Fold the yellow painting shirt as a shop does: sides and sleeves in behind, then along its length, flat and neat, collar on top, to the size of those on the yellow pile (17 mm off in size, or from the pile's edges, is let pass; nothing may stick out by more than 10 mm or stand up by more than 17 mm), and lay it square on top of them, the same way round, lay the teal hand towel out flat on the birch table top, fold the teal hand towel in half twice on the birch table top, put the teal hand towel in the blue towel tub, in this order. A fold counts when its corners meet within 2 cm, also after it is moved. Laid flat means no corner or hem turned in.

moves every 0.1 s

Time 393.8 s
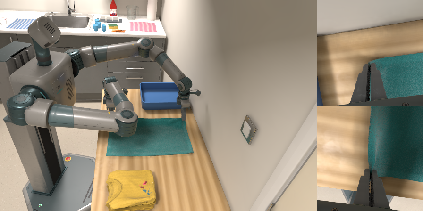C537 R446743525499600501513501401004e475676446 L560743539514599502513500401004e489647589

R500481488503500502500 L500480487503500497500
R500482486503500502500 L500481485503500497500
R500482484503500502500 L501481484503500497500
R501484483503500501500 L501483483503499497500
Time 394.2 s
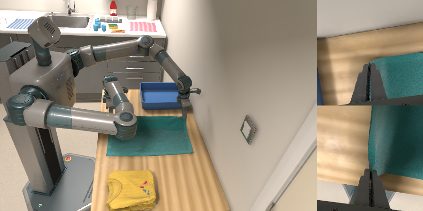C537 R446737521497600504513505401004e475673438 L560737534517598505513503401004e489642586

R501485482503500501500 L501485481504500497500e503491478
R501487481504500501500 L501486480504500497500e503491476
R501488480504500501500 L501487480504500497500e503492476
R501489479504500502500 L501488479504499497500e503494475
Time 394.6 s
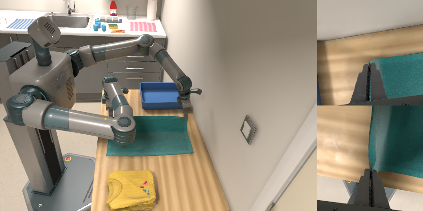C537 R447732515496600509513509401004e475671429 L561732528520597509513506401004e490638579

R501489478504500502500 L502489477504500496500
R501490477504500502500 L502489476504500496500
R501491476504500501500 L502490475504500496500
R501494476504500502500 L502492475504500496500
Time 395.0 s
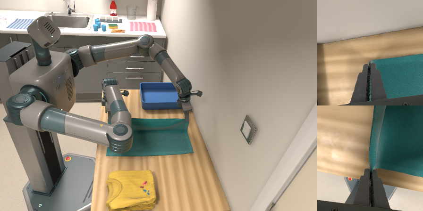C537 R447729507494599513513514402004e472671417 L562729520525596513514510402004e490636570

R501496476504500502500 L502494475504500496500
R501498476503500502500 L502497475504500496500
R501501476503500501500 L502500476503500496500e505513474
R501503477504500501500 L502503476503499497500e504517475
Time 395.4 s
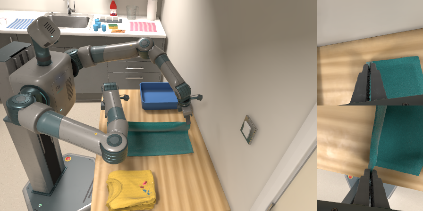C537 R448728498492598518512518402004e469673405 L563728511529594517515514402004e491637561

R501506477504500501500 L502506477504500497500e503516472
R501507478504500502500 L502508477504500496500
R501509478504500502500 L502508477504500496500
R501510479504500502500 L501509478504500496500
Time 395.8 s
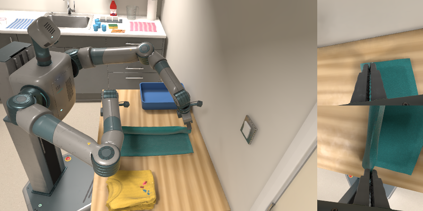C537 R448731490491597522512523404004e463677393 L564730503532592521516517403004e492641552

R501510481504500501500 L501509480504500496500
R501511482503500501500 L501510482503500496500
R501511483503500501500 L501511483502500497500
R501513484 L501513484502500498500
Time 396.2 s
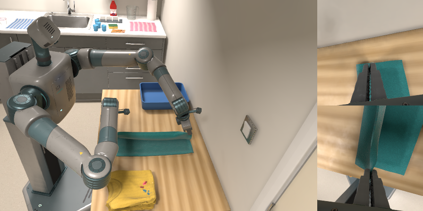C537 R449735484489596526512528405004e456682383 L564734496536590525517520403004e491645544

R501514485502500501500 L501514485502500498500
R500515486502500501500 L501514486502500497500
R500515487503500501500 L501514487502500497500e500524480
R500514489 L500513488502500497500e500524481
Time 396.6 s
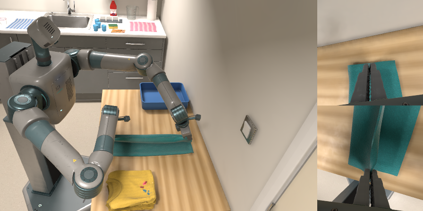C537 R449740478488595529511530405004e449686376 L565739490539588527517522404004e491650537

R500513490502500500500 L500513490502500498500
R500512491502500500500 L500512492502500498500
R500511493 L500511493
R500510494 L500510494
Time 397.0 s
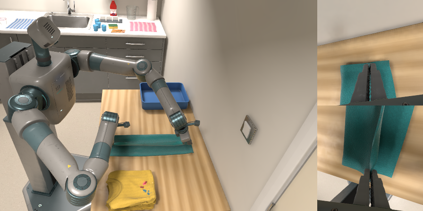C537 R450744475488594531511533406004e444689371 L565744487540587529518524405004e490656532

R500509494501500501500 L500509494501500499500
R500509495 L500508494
R500509495 L500508495501500499500
R500508496501500500500 L500507496
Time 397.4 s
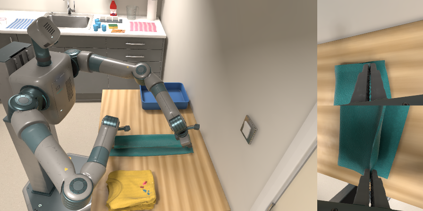C537 R450748473487594532511533406004e441691369 L565748484541586530518525405004e489660528

R499507498 L499506498501500499500
L499504499
R499502500
hold
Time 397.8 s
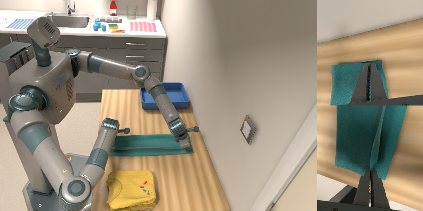C537 R450750472487594533511534407004e440693368 L565750483541586531518525405004e489662527

hold
R499499501
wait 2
L499499502
R499499503 L499499504
hold
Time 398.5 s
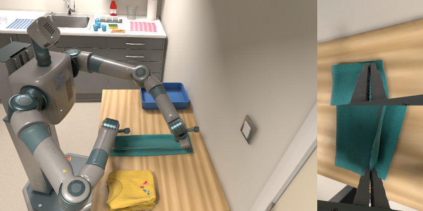C537 R450750472487594533511534407004e440693368 L565750484541586531518525405004e489662527

hold
hold
hold
R499499500500500500510 L499498500500500500510
R499499500500500500508 L499498499500500500508
